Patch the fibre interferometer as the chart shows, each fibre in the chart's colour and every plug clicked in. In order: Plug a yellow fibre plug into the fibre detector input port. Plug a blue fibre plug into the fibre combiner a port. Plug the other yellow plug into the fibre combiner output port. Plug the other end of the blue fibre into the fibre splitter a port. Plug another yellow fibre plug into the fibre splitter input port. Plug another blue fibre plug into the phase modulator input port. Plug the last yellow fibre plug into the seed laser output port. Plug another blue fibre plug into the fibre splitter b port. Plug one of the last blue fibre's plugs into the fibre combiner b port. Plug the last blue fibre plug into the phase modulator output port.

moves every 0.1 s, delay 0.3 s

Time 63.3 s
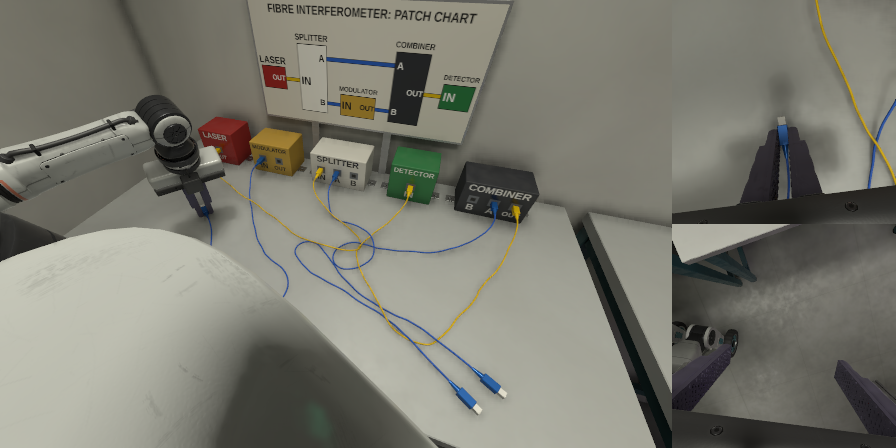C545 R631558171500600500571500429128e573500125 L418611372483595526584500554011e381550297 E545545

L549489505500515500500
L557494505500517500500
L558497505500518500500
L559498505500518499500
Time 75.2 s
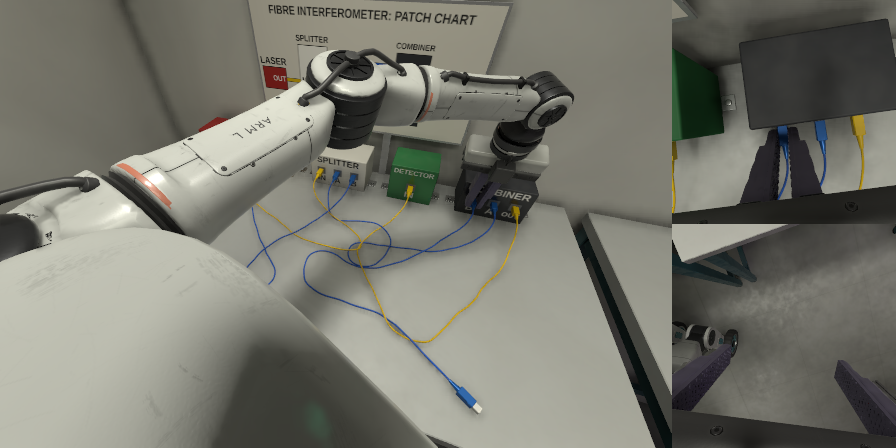C545 R631558171500600500571500429128e573500125 L577603369509595529595501468011e498529331 E545545

hold
L499500498499500500516
hold
hold
hold
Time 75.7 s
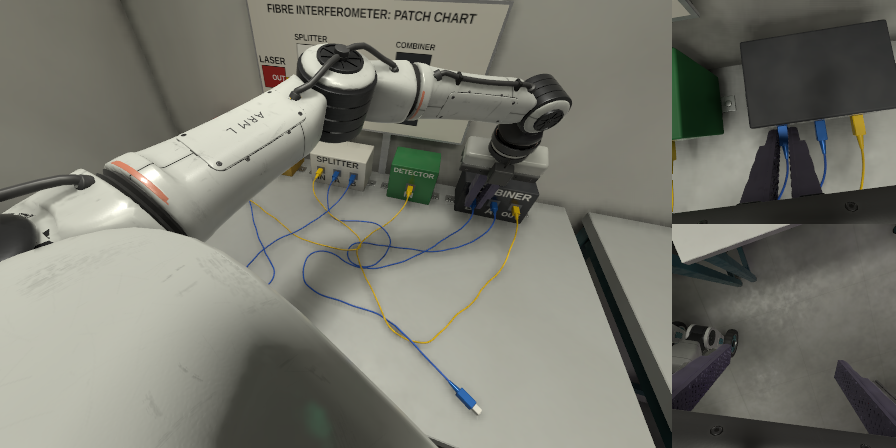C545 R631558171500600500571500429128e573500125 L576603369510595530595500468011e497529331 E545545

L500498499
L500493498
L499487495500501500500e498488500
L496483488500505501500
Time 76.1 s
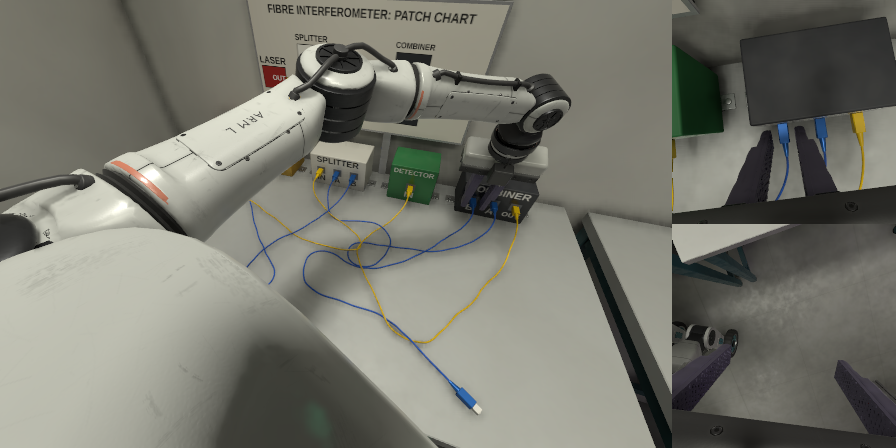C545 R631558171500600500571500429128e573500125 L576603368510595529595500468027e497529331 E545545

L492483478499510501500
L486489462497522501500
L481496447496535503500
L478501440496541504500e469495514
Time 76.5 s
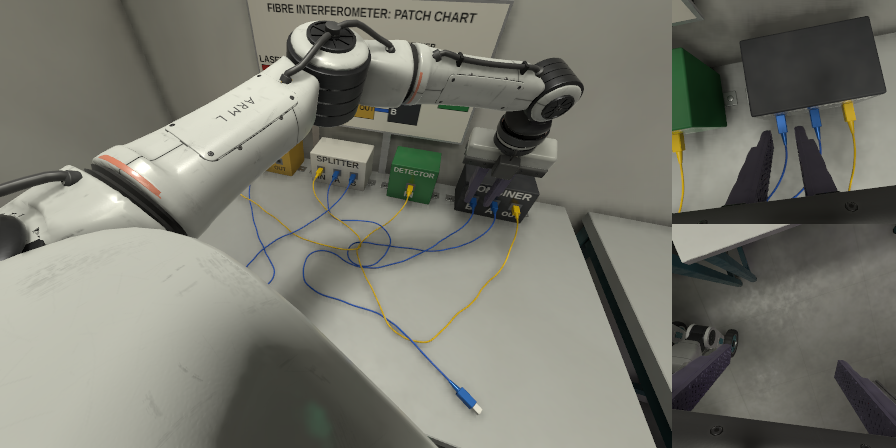C545 R631558171500600500571500429128e573500125 L574595363512595528592500460027e492523333 E545545

L478504438496542504500e475497510
L478505437496543505500e484499506
L478505437497543506500
L478504437498543506500
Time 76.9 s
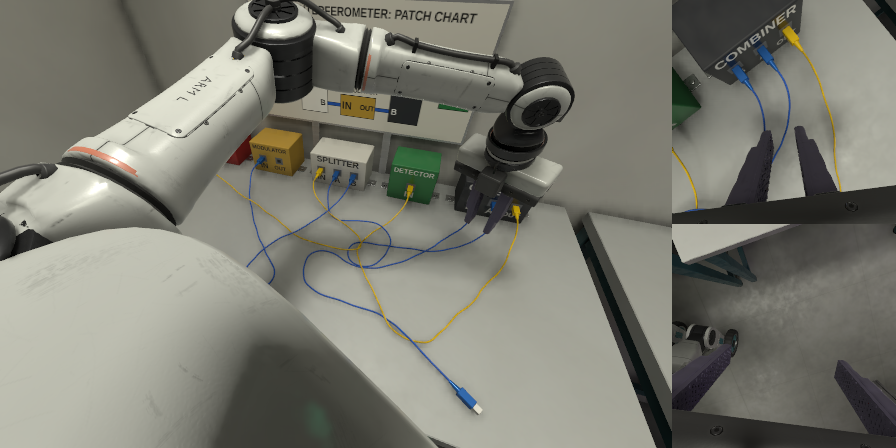C545 R631558171500600500571500429128e573500125 L565595337520597514555501416027e478520339 E545545

L478505437499543506500
L478505437500543506500e513499495
L478506437501542506500e519497492
L478507438501542506500e525500489
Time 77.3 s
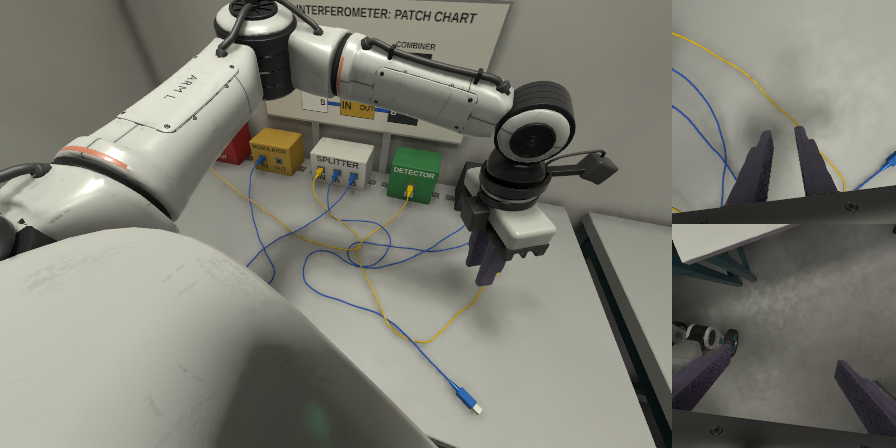C545 R631558171500600500571500429128e573500125 L557597313517599501500501400027e476520340 E545545

L480509442502540505500e529503487
L485510457502529503500e524502488
L490509473501518502500
L496507488500508501500
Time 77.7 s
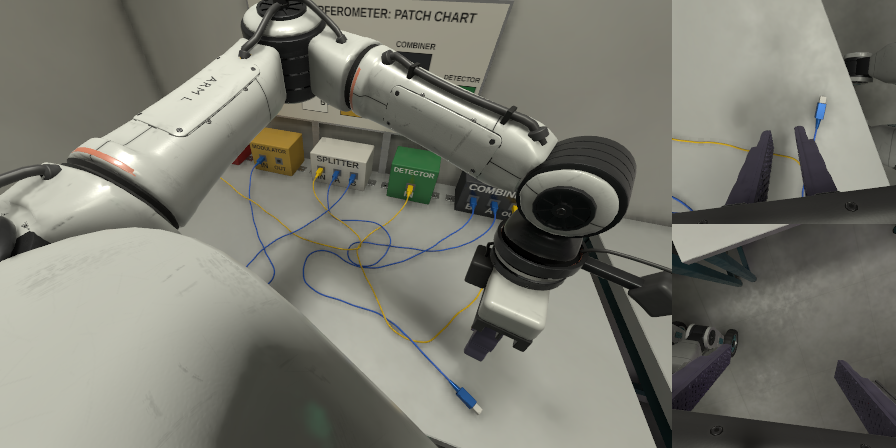C545 R631558171500600500571500429128e573500125 L546600282506600496433501426027e488520335 E545545

L499504497
L500501500499500500500
hold
hold
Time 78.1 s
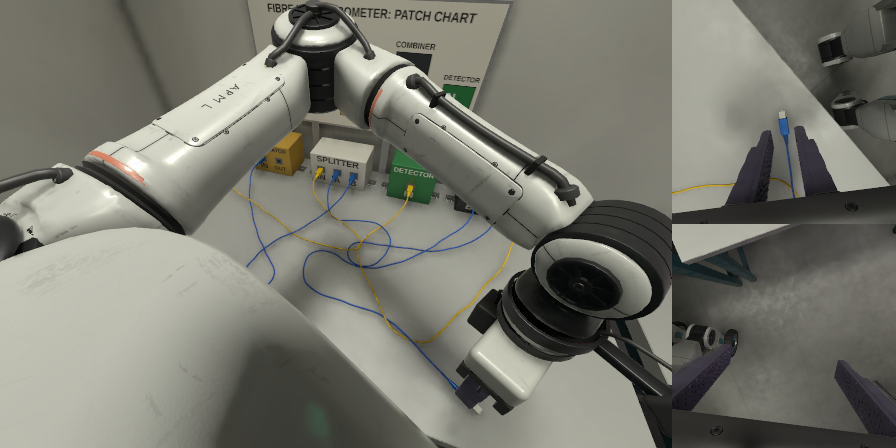C545 R631558171500600500571500429128e573500125 L543603275503600497421500438027e492521333 E545545

hold
L500508500
L500516499
L500519499
L500517499
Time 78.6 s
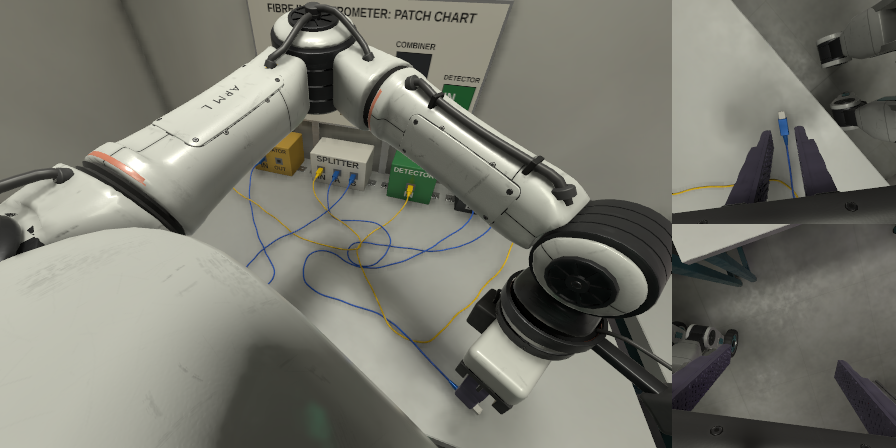C545 R631558171500600500571500429128e573500125 L543603275503600496421500438027e492522333 E545545

L500514499
L500510500500500500473
hold
L500501500
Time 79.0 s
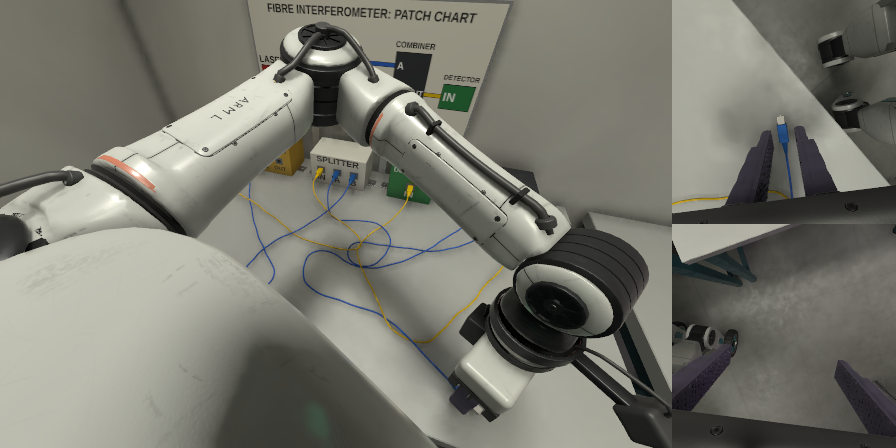C545 R631558171500600500571500429128e573500125 L543610275503600496421500438027e494526333 E545545

hold
L500500500
hold
L500499500
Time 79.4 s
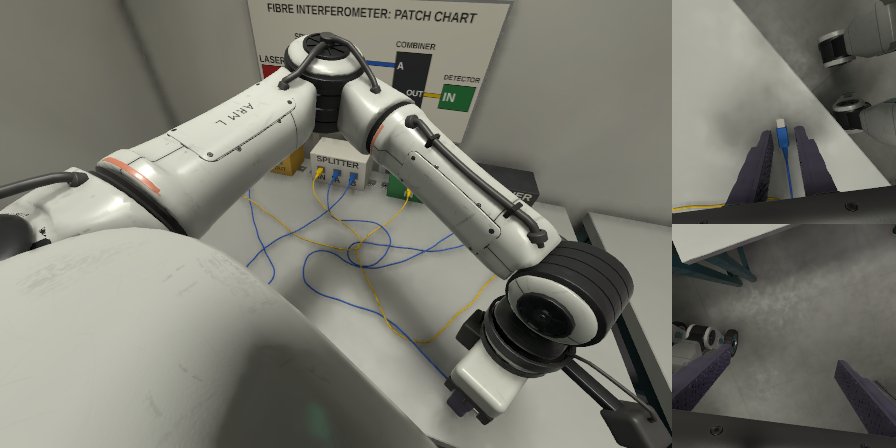C545 R631558171500600500571500429128e573500125 L543613275503600496421500438027e494527333 E545545

L500492500
L499483501
L496478506500497500500
L490478514500493500500e481483508
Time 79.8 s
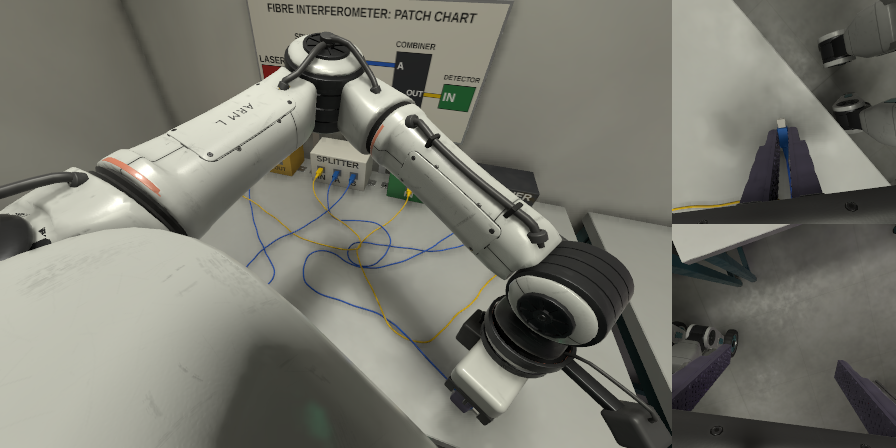C545 R631558171500600500571500429128e573500125 L543612274503600496421500438011e494527333 E545545

L479483529500485500500
L468490543500478501500
L462495550500475501500
L461498552500474501500
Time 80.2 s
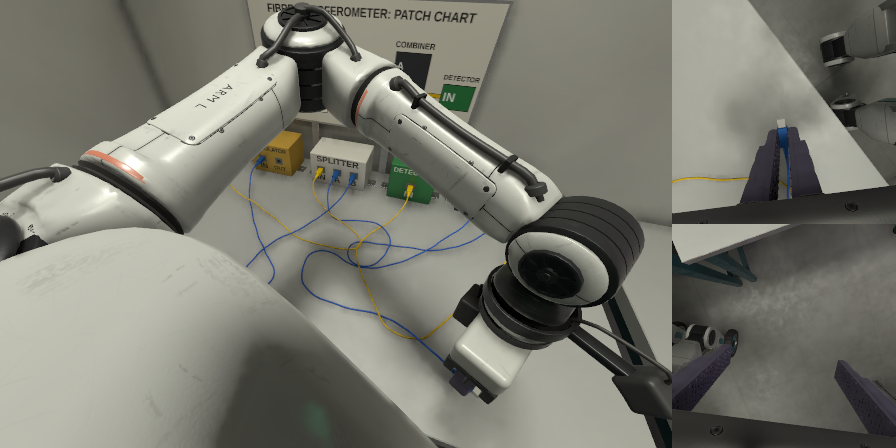C545 R631558171500600500571500429128e573500125 L540603279504600496427501432011e489522335 E545545

L461499552500474501500e433503510
L461499552501474501500e435504503
L462499552501474501500e438507497
L462500552501474501500e441510492
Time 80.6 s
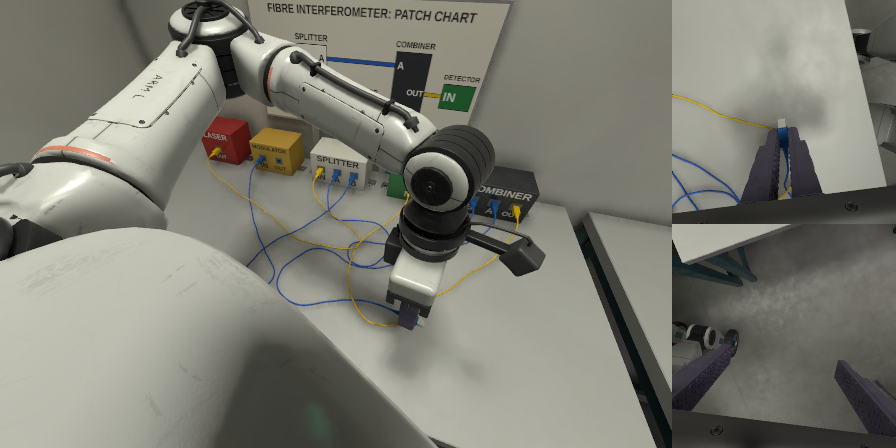C545 R631558171500600500571500429128e573500125 L523601301505600497458499409011e462522344 E545545

L461499553501474501500e444512488
L461499553501474501500e449512485
L462499553501473501500
L462499553501473501500
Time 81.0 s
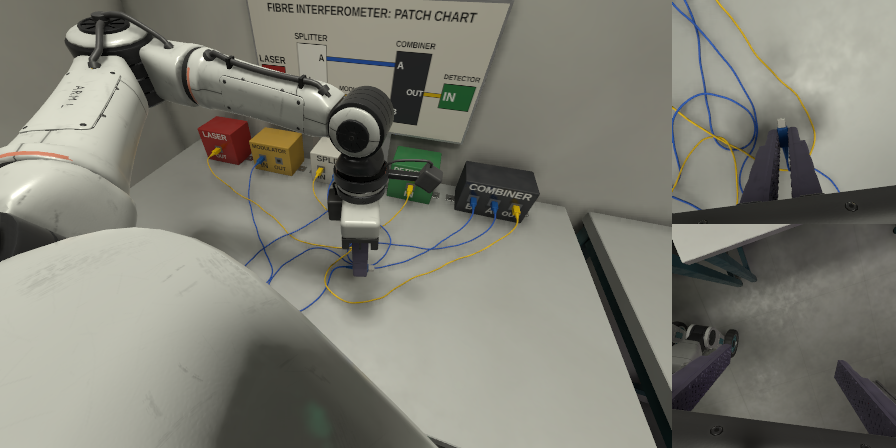C545 R631558171500600500571500429128e573500125 L504601327506600500503499400011e427526341 E545545

L462499553501474501500
L461499553501474501500
L461499553501474501500
L461499553501474500500
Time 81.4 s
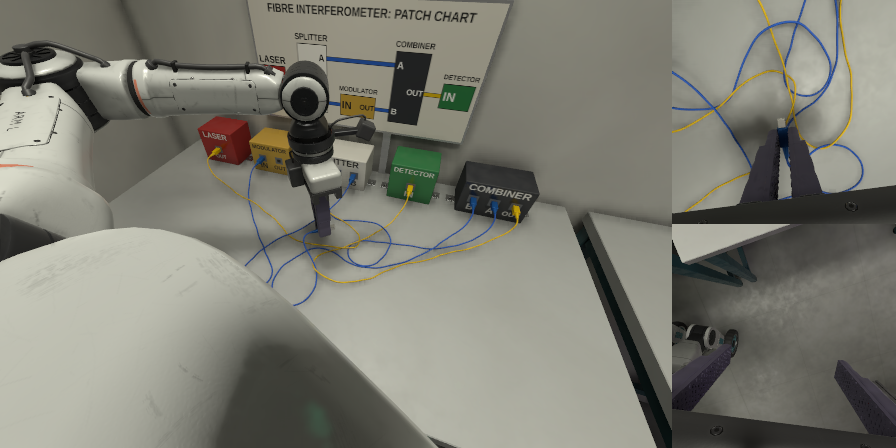C545 R631558171500600500571500429128e573500125 L489600348505600501538499408011e413531335 E545545

L462499554501474500500
L462500554501474501500
L464501556501474501500
L468504556501476501500e515493509
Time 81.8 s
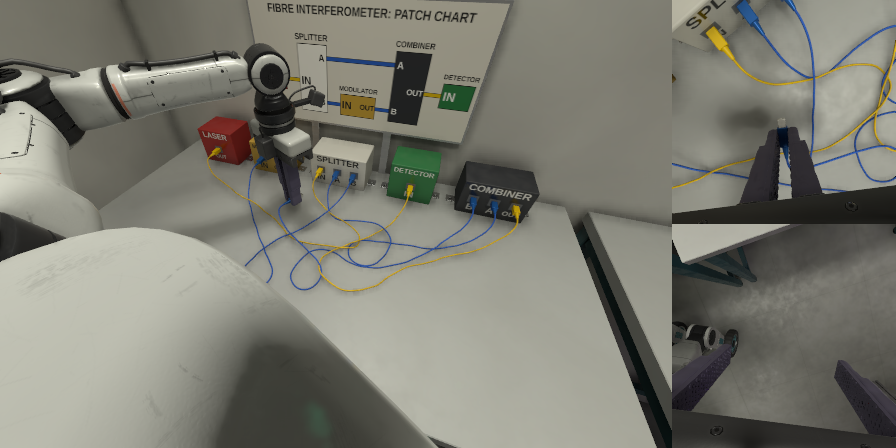C545 R631558171500600500571500429128e573500125 L471600371504600503571499430011e404535330 E545545

L478506547501482501500e518492512
L489506534502489501500e517494511
L496505520502495501500
L501503509
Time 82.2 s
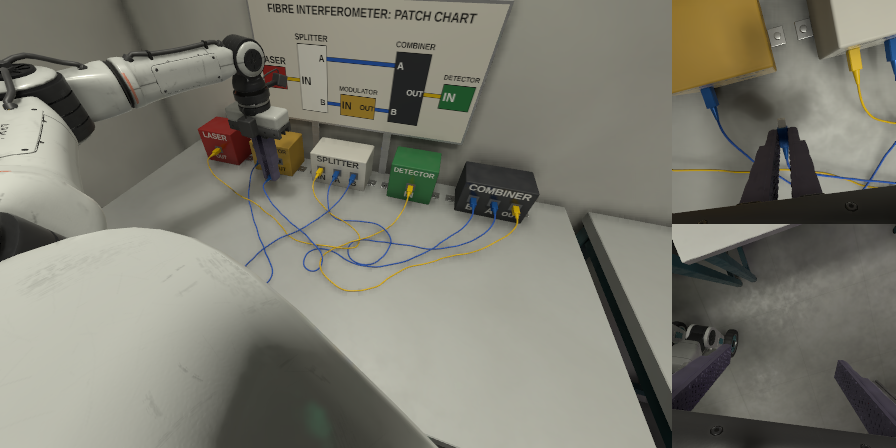C545 R631558171500600500571500429128e573501125 L456601394502600503592499461011e407534332 E545545

hold
hold
hold
hold
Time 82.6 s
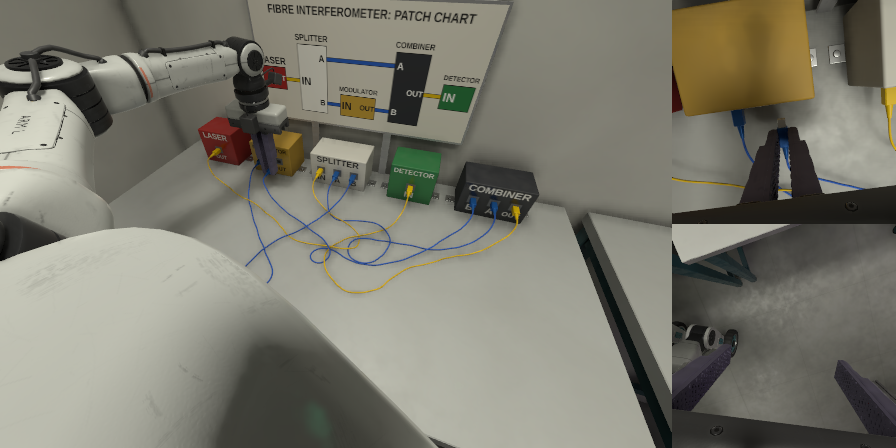C545 R631558171500600500571500429128e573501125 L454603402501600505595500468011e412533335 E545545

L502500505
L504500510
L504500510
L503500509
L503500508
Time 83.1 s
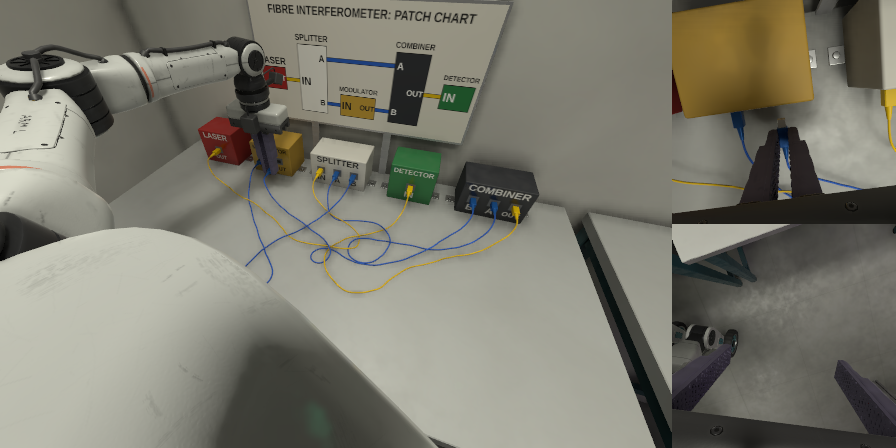C545 R631558171500600500571500429128e573501125 L455603403501600505595500468011e413532336 E545545

L503500507
L503499508
L504499510
L505500513
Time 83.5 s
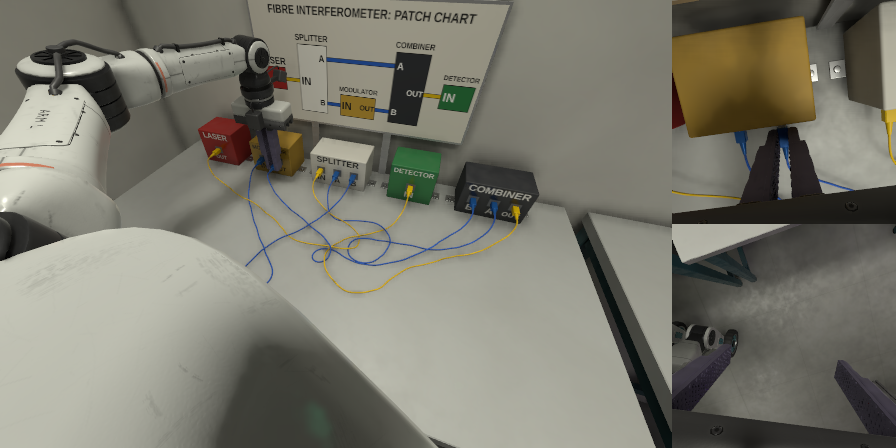C545 R631558171500600500571500429128e573500125 L456603407501600505595500468011e419532339 E545545

L506500515
L506500516
L504500511
L502500505
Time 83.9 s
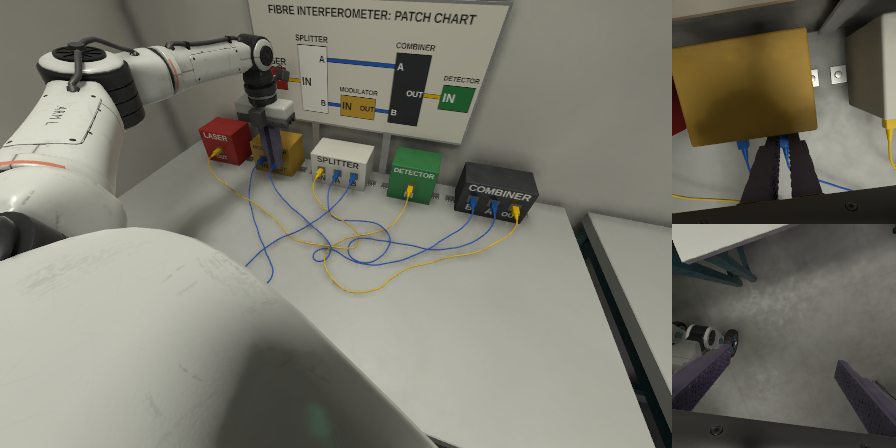C545 R631558172500600500571500429128e573501126 L457603410501600502595500468011e424531342 E545545

L500500499
L500500498
hold
hold
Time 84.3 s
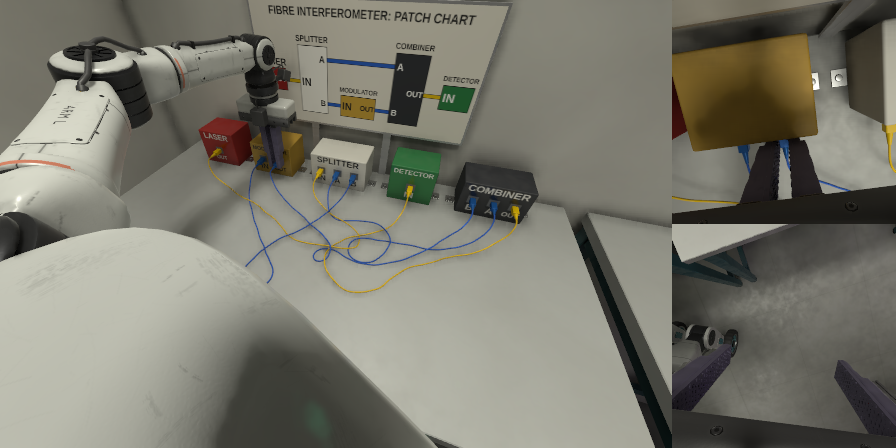C545 R631558171500600500571500429128e573501125 L457603409500600504595501468011e421531340 E545545

L500499498499500500516
hold
hold
hold
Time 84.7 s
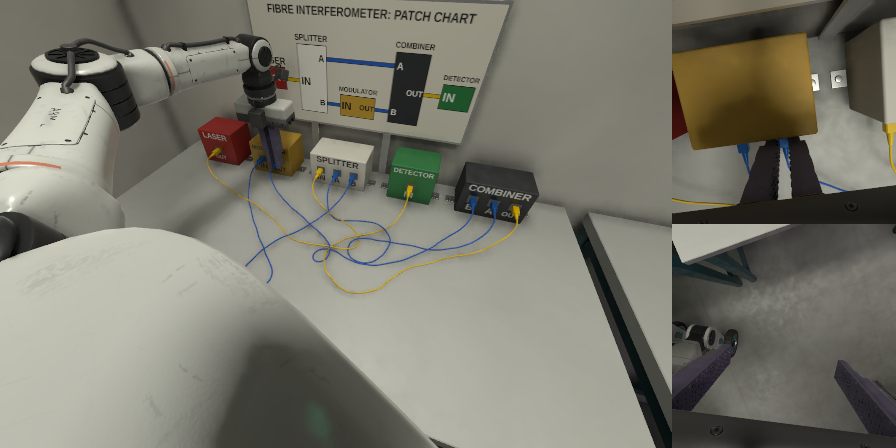C545 R631558171500600500571500429128e573500125 L457603409501600505595501468011e420532339 E545545

hold
L500500500
L500500500
L499494498
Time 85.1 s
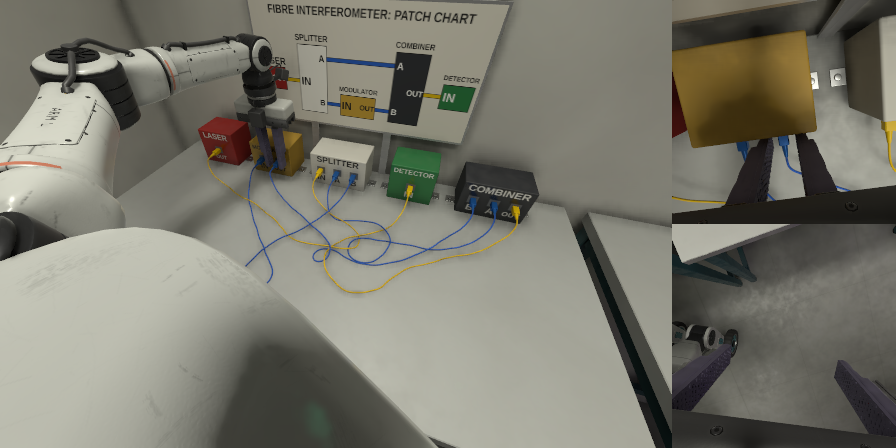C545 R631558171500600500571500429128e573501125 L457603409501600505595500468027e420532340 E545545

L498486495
L498479490
L499473485500500500540
L499466475500500500540
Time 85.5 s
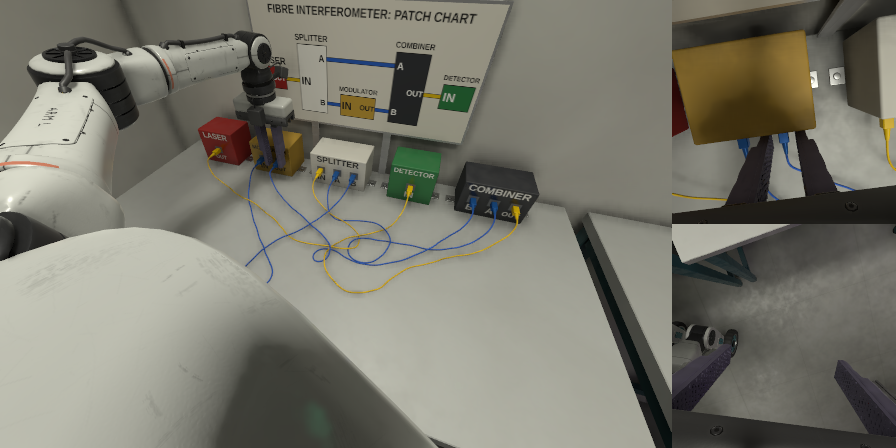C545 R631558171500600500571500429128e573500125 L456601408501600505595500468027e420531339 E545545

L499462465500500500540
L500462461500500500540
L501465463499500500540
L501475473498500500540
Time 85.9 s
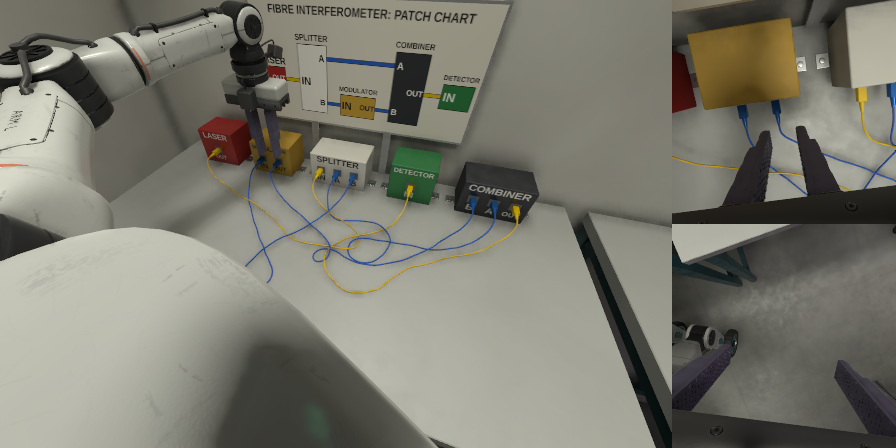C545 R631558171500600500571500429128e573500125 L456588399501600506595500468042e413530336 E545545

L501486484498500500537
L500494493499500500500
hold
hold
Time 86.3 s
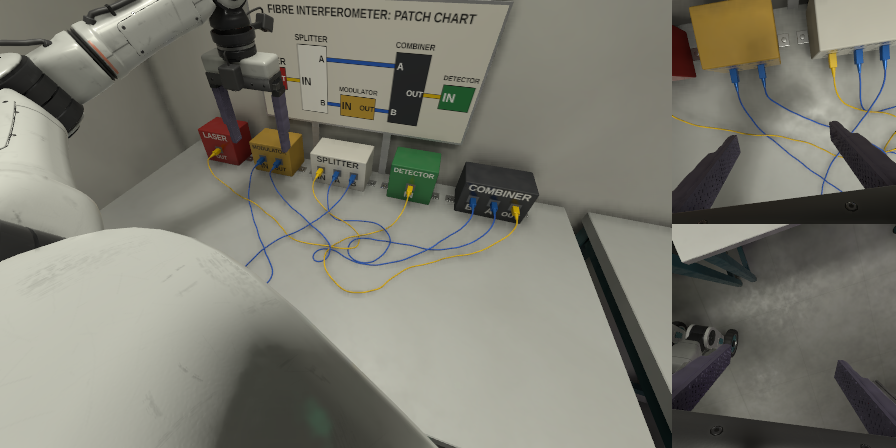C545 R631558171500600500571500429128e573500125 L456575386502600506595500468121e406531331 E545545

hold
hold
hold
hold
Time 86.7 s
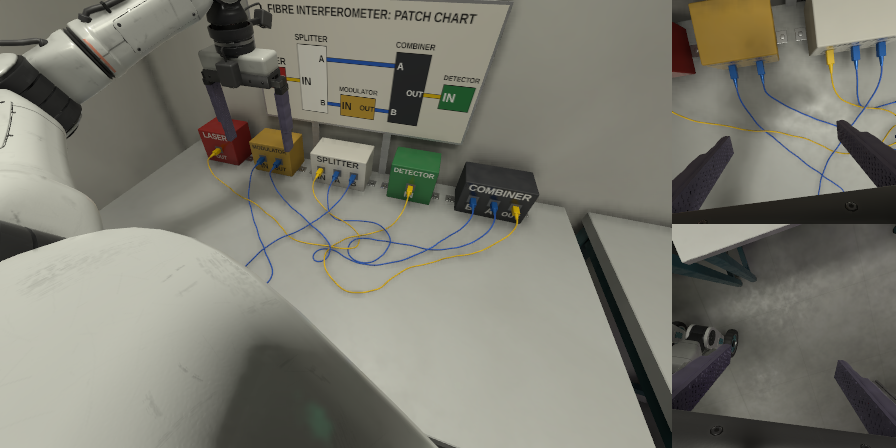C545 R631558171500600500571500429128e573500125 L456574385502600505595500468128e405531331 E545545

hold
hold
hold
hold
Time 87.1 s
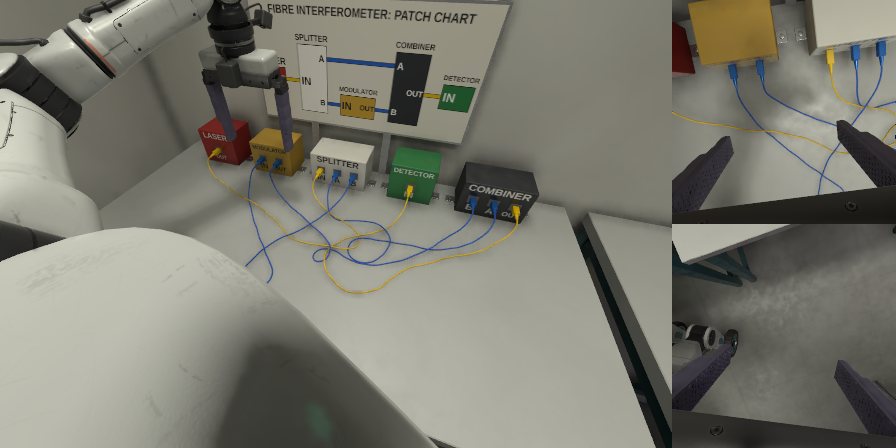C545 R631558171500600500571500429128e573500125 L456574384502600505595500468128e405531331 E545545

hold
hold
hold
hold
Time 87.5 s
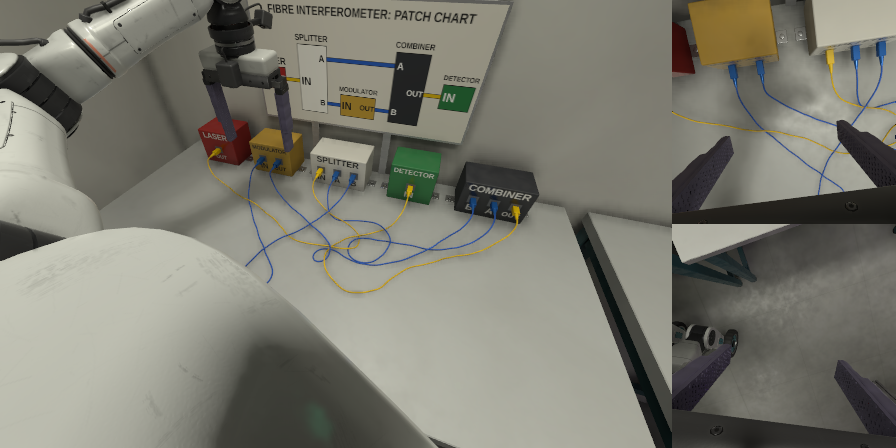C545 R631558171500600500571500429128e573500125 L456574385501600505595500468128e405531331 E545545

done
